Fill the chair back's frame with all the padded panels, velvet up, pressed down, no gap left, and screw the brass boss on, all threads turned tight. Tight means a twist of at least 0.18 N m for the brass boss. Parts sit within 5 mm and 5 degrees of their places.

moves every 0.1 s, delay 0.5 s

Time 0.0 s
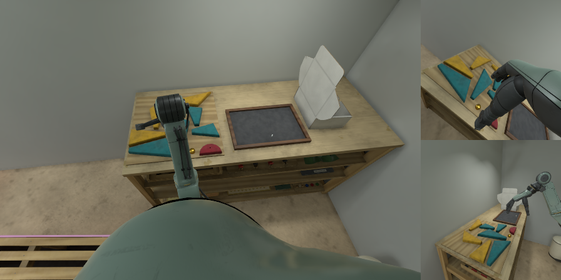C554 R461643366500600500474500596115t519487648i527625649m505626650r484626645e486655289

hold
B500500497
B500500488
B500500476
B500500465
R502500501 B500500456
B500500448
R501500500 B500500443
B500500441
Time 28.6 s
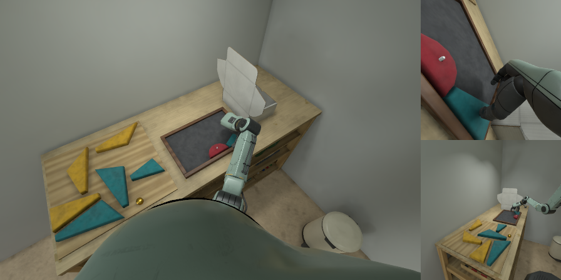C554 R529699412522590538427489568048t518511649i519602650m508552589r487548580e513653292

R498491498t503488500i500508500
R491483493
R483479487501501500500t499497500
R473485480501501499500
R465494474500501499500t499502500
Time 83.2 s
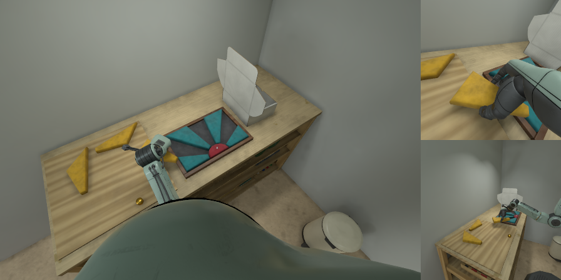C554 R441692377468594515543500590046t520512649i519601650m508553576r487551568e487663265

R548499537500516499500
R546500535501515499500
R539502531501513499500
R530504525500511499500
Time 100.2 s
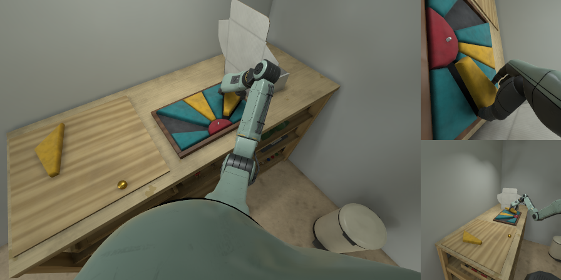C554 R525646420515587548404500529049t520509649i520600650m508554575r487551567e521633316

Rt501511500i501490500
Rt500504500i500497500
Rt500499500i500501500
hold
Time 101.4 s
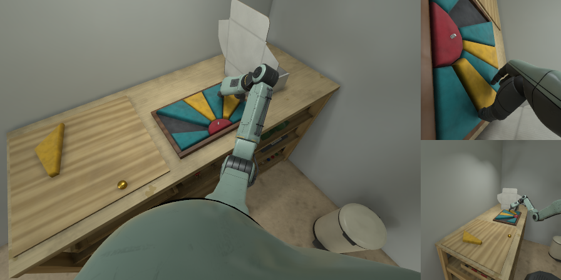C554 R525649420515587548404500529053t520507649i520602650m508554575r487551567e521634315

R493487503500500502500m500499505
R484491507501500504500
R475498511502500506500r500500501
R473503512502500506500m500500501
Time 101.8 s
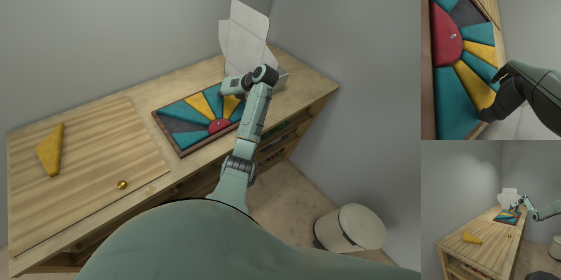C554 R525649420515587548404500529058t520504649i520608650m508553584r487548577e521634315

R477505511502500505500
R486507506
R496508501
R501507499
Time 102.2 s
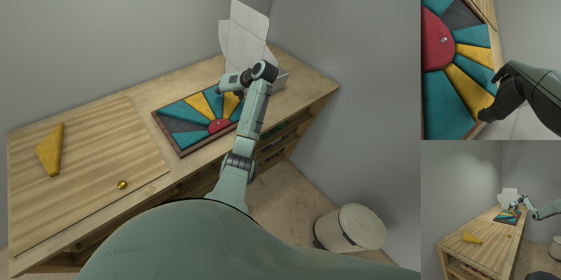C554 R518646423509587549404494529057t520504649i520608650m508552589r487548579e519633317

R501505500
hold
R500504501500500501500
hold
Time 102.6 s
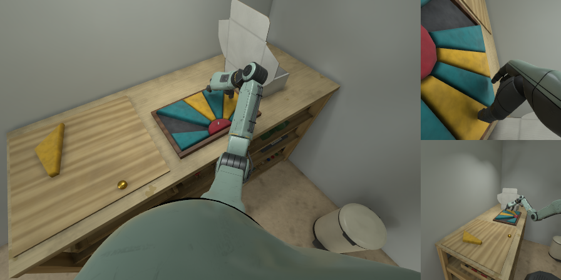C554 R511648426506586550405489529057t519504649i520608650m508552590r487548580e517634317

Rt503500500
R501503501t503499500i500501500
R500498501
R497491501499501501500t504498501
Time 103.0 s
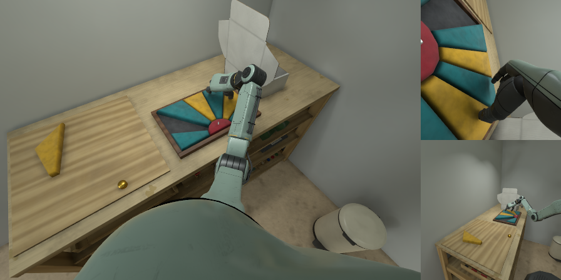C554 R512649426506586551405490529057t518504649i520608650m508552590r487548580e517634317

R489482501498503501500
R478478501497506501500t499500500
R466485502495510502500
R455494502494513502500
R447498502493515503500
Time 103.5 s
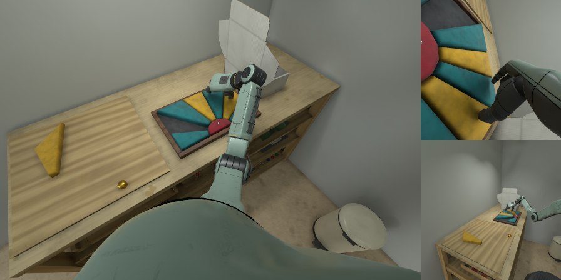C554 R511648426506586550405490529058t520503648i520609650m508552590r487548580e516634317

R441499500492517504500
R440499498491518504500
R440499496492518504500
R441499495493518505500
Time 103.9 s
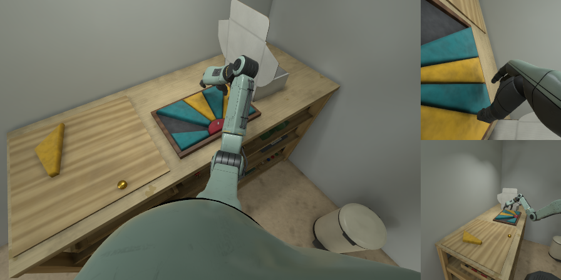C554 R500641426510589544410490541059t520503649i520609650m508552590r487548580e508633319

R441499493493519506500
R442499491493519506500
R442499489494519507500
R442499486495520507500
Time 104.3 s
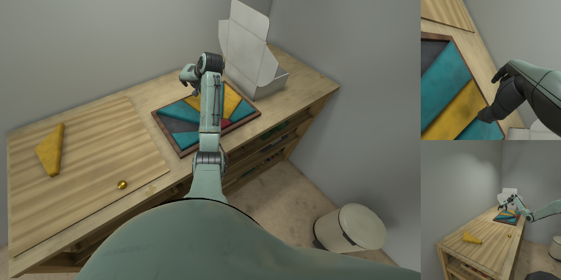C554 R471641425514595527427492567059t520503649i520609650m508552590r487548580e492633320

R443500484495520507500
R445500482496520508500
R445500480496520508500
R446500477497520508500
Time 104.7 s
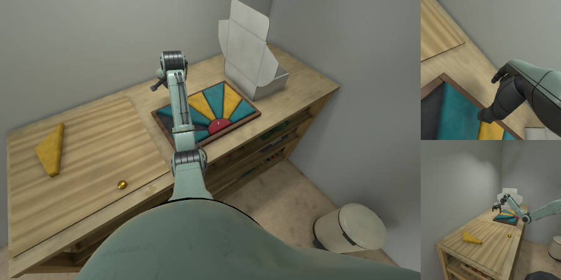C554 R445641421511599512450495587059t520503649i520609650m508552590r487548580e477631320

R447499475498520508500
R449500473499520508500
R449500471499520508500
R450500469500520508500
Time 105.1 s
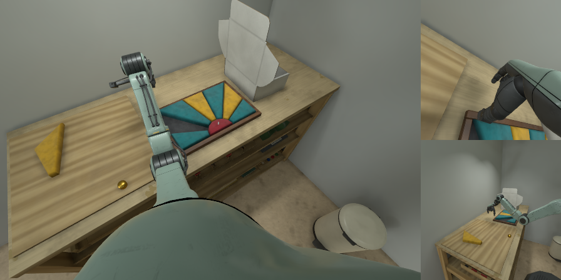C554 R423641414503600504476497597059t520503649i520609650m508552590r487548580e462629316

R451500468501520508500
R452500465501519508500
R453500463502519507500
R455500461503520506500
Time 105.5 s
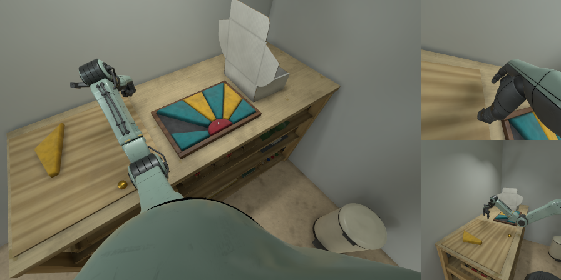C554 R396641400490599502511499599059t520503649i520609650m508552590r487548580e448627309

R455500460503520507500
R456500458503519507500
R458500457504519506500
R460501456505518505500
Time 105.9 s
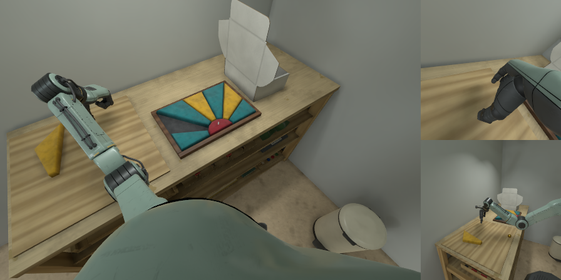C554 R376641388481598508537500593059t520503649i520609650m508552590r487548580e435624300

R463501458505517504500
R469505463504515503500
R476510471503512503500
R485511481502507502500
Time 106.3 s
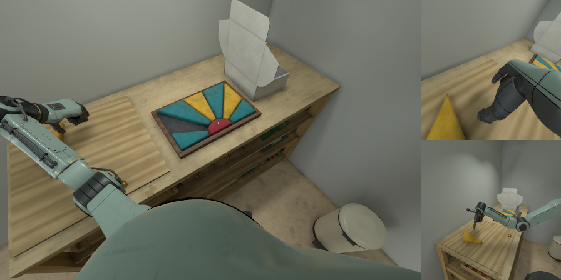C554 R354641367475594522566500575059t520503649i520609650m508552590r487548580e421618289

R492508490500503501500
R496505495500502501500
R498503498
hold
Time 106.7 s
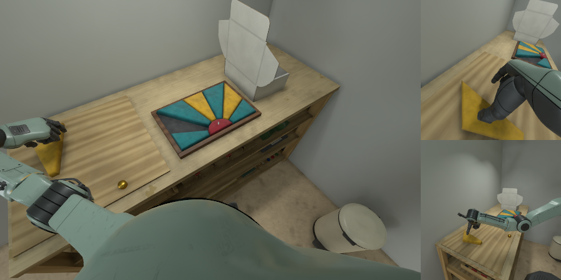C554 R341643353477592533580499560059t520503649i520609650m508552590r487548580e410606280

hold
hold
R500505501
R500510501499500500500
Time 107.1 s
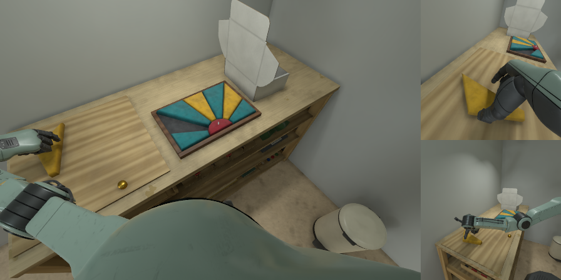C554 R338646349477590536584499555059t520503649i520609650m508552590r487548580e407602278

R500513500
R500513500
R500513500
R500510500t500502500i500498500
